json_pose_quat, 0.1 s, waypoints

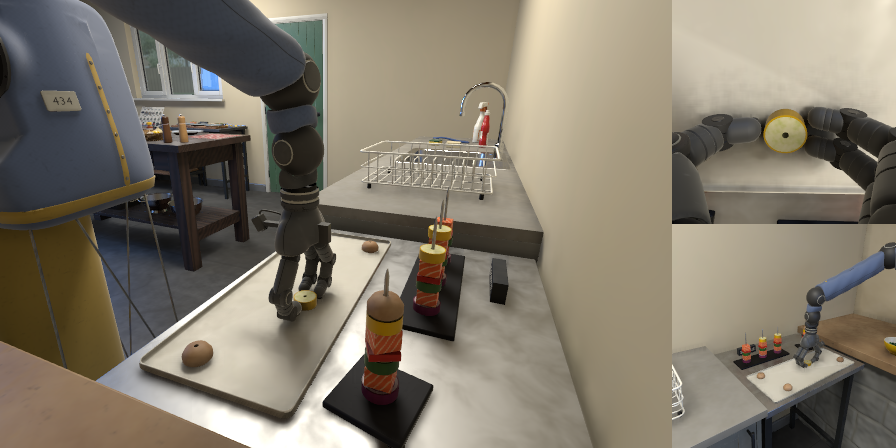R 734 -172 7, 0 1 -100, 13 99 1, 42, tips 0 -33 158, 15 31 160, -15 31 160. Camera 917 -664 340, -24 91 -34, 97 25 1
{"arm": {"position": [0.734, -0.172, 0.007], "rotation": [0.002, 0.064, 0.998, 0.006], "gripper": 0.042, "thumb": [0.000, -0.033, 0.158], "index": [0.015, 0.031, 0.160], "middle": [-0.015, 0.031, 0.160]}}

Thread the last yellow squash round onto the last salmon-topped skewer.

{"arm": {"position": [0.733, -0.171, 0.007], "rotation": [-0.001, 0.064, 0.998, 0.002], "gripper": 0.040, "thumb": [0.000, -0.030, 0.158], "index": [0.015, 0.029, 0.160], "middle": [-0.015, 0.029, 0.160]}}
